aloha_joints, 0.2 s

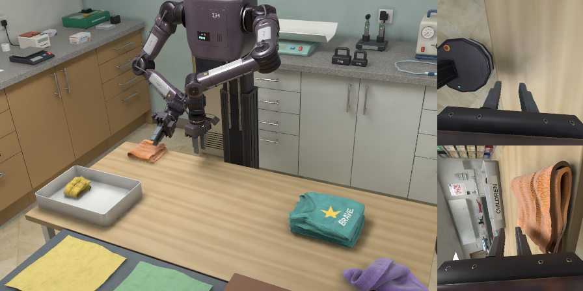R joints 16 35 -84 99 64 -32 -59, 481 -103 67, 94 4 -34, -34 -2 -94, 19. L joints 77 28 -102 91 -72 -12 53, 452 101 60, 0 0 -100, 99 -17 0, 32. Torso joints 823. Base. Camera 1883 1023 985, -76 -44 -47, -48 88 -5
[1.339, 0.484, -1.785, 1.586, -1.250, -0.213, 0.919, 0.29, 0.281, 0.613, -1.463, 1.736, 1.118, -0.555, -1.023, 0.17, 0.823, 0.000, 0.000, 0.000]

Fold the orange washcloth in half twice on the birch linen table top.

[1.339, 0.484, -1.785, 1.585, -1.250, -0.213, 0.919, 0.29, 0.276, 0.640, -1.455, 1.749, 1.112, -0.554, -1.009, 0.17, 0.823, 0.000, 0.000, 0.000]
